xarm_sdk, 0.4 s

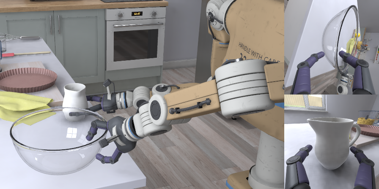R 415 -567 947, 90 -41 -18, -42 -91 0, 105, tips 0 -62 146, 0 60 147. L 465 -173 1001, 40 -69 -60, 30 -52 80, 39, tips 0 28 146, 0 -27 146. Camera 737 749 1540, -37 -85 -37, -92 39 3
right.set_servo_cartesian([415.1, -566.9, 946.7, -179.8, -79.9, -24.8])
right.set_gripper_position(710)
right.move_thumb(0.0, -61.9, 146.2)
right.move_index(0.0, 60.1, 146.8)
left.set_servo_cartesian([464.7, -172.8, 1000.7, 126.9, 0.1, 29.9])
left.set_gripper_position(262)
left.move_thumb(0.0, 28.2, 145.8)
left.move_index(0.0, -27.3, 146.4)

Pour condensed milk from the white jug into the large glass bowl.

right.set_servo_cartesian([415.2, -566.7, 946.8, -179.6, -79.7, -25.0])
right.set_gripper_position(659)
right.move_thumb(0.0, -60.9, 145.6)
right.move_index(0.0, 61.1, 146.1)
left.set_servo_cartesian([464.3, -173.2, 1000.8, 126.9, 0.1, 29.9])
left.set_gripper_position(266)
left.move_thumb(0.0, 28.5, 145.9)
left.move_index(0.0, -27.8, 146.4)
